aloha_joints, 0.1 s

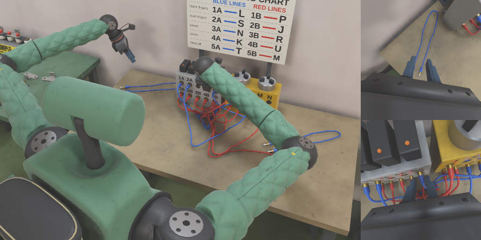R joints 78 10 -76 91 51 -88 62, 846 202 132, 49 12 -87, 25 -97 0, 24. L joints 105 78 -103 92 105 -69 -29, 784 636 179, 32 -27 -91, -64 -76 0, 27. Torso joints 629. Base. Camera -256 -527 1076, 58 49 -65, 62 -78 -3
[1.836, 1.368, -1.793, 1.605, 1.825, -1.212, -0.503, 0.25, 1.364, 0.177, -1.328, 1.588, 0.891, -1.527, 1.079, 0.22, 0.629, 0.000, 0.000, 0.000]

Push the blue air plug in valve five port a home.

[1.837, 1.368, -1.793, 1.607, 1.823, -1.212, -0.501, 0.25, 1.353, 0.172, -1.334, 1.570, 0.878, -1.512, 1.072, 0.22, 0.629, 0.000, 0.000, 0.000]
